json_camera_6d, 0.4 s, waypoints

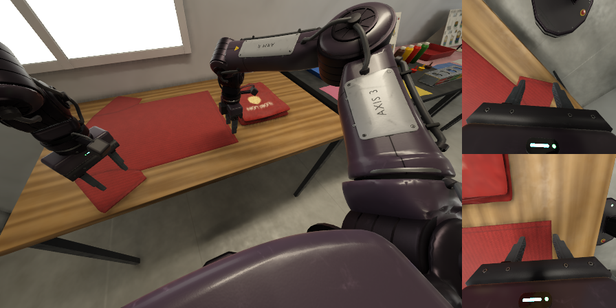R 1 -120 658, 0 64 77, 37 72 -59, 56. L -312 57 403, 0 64 77, -44 69 -57, 56. Base. Head -22 50. Camera 508, 0 -64 -77
{"right": {"position": [0.001, -0.120, 0.658], "rotation": [0.929, -0.283, 0.239, 0.370, 0.716, -0.592], "gripper": 0.056}, "left": {"position": [-0.312, 0.057, 0.403], "rotation": [0.897, 0.339, -0.283, -0.442, 0.693, -0.570], "gripper": 0.056}, "base": [0.000, 0.000, 0.000], "head": [-0.380, 0.878]}

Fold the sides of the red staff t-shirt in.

{"right": {"position": [0.000, -0.107, 0.680], "rotation": [0.929, -0.282, 0.238, 0.369, 0.717, -0.591], "gripper": 0.056}, "left": {"position": [-0.388, 0.092, 0.452], "rotation": [1.000, -0.006, 0.006, 0.008, 0.773, -0.635], "gripper": 0.056}, "base": [0.000, 0.000, 0.000], "head": [-0.380, 0.878]}
